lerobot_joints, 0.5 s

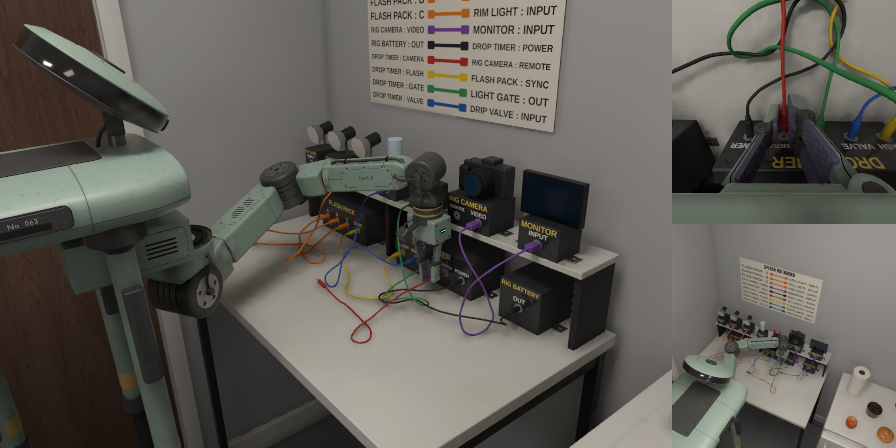R joints -31 106 80 94 -102 -97 -66, 733 -163 57, 8 0 -100, -1 100 0, 9. Torso joints 574. Base. Camera -32 -965 630, 50 78 -37, 83 -56 -6
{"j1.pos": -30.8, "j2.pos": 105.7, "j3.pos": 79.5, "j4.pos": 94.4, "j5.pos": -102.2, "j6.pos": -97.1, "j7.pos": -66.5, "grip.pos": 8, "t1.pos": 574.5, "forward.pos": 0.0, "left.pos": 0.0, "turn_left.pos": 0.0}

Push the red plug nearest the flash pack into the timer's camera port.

{"j1.pos": -32.3, "j2.pos": 106.7, "j3.pos": 80.2, "j4.pos": 97.7, "j5.pos": -97.6, "j6.pos": -92.8, "j7.pos": -67.8, "grip.pos": 0, "t1.pos": 574.2, "forward.pos": 0.0, "left.pos": 0.0, "turn_left.pos": 0.0}
